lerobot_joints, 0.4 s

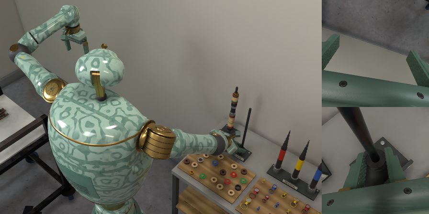R joints 58 26 -104 48 29 -58 -48, 596 -380 47, 60 -49 -64, -63 -78 1, 30. L joints 124 80 -100 103 154 -139 78, 371 460 478, 0 0 -100, 0 100 0, 110. Torso joints 432. Base. Camera -656 -718 1536, 60 40 -69, 55 -84 -1
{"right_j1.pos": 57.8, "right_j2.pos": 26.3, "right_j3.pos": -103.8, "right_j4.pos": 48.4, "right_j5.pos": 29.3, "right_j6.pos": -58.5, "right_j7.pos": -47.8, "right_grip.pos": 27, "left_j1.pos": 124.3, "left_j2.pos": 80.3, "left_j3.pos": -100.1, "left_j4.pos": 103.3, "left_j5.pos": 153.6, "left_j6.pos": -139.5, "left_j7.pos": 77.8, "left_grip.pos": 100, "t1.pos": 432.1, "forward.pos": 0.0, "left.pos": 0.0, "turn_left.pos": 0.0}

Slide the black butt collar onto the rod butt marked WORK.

{"right_j1.pos": 57.7, "right_j2.pos": 26.5, "right_j3.pos": -103.8, "right_j4.pos": 48.7, "right_j5.pos": 29.5, "right_j6.pos": -58.5, "right_j7.pos": -47.7, "right_grip.pos": 38, "left_j1.pos": 124.3, "left_j2.pos": 80.3, "left_j3.pos": -100.1, "left_j4.pos": 103.3, "left_j5.pos": 153.7, "left_j6.pos": -139.6, "left_j7.pos": 77.9, "left_grip.pos": 100, "t1.pos": 431.8, "forward.pos": 0.0, "left.pos": 0.0, "turn_left.pos": 0.0}
